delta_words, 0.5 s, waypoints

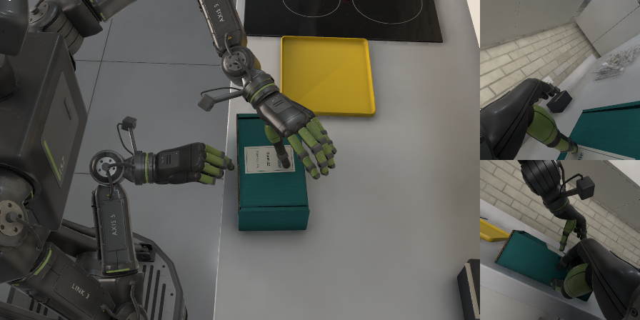R -30 978 683, 76 64 11, 65 -76 -6, 7, tips 15 31 124, 15 62 125, 6 44 74, -10 40 66, -21 39 60. L 114 898 633, 39 76 -53, -44 65 62, 96, tips 13 9 123, 21 -104 125, 4 -106 125, -13 -107 121, -28 -103 103. Base. Camera 1023, 0 81 59, 100 0 0

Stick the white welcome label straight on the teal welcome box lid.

R right 1 open 1t500500500i500500500m500500501r501500500l500500500 L left 62 down 5 near 1 tipaway 0t504505499i500498500m500500500r500500501l500499499 B500500500
